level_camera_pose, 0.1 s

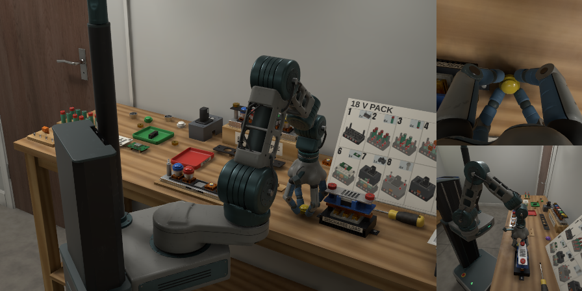R 255 852 1496, 0 100 0, -32 0 95, 31, tips 0 -24 157, 25 0 157, 0 25 157, -24 0 157. Base. Camera 875, 0 40 92, 100 0 0
R564713624500600500468500595031t500500500i500500500m500500500r500500500 B500500500

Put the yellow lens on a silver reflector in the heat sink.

R563707624500600500469500595016t500508497i487500494m500487494r513500494
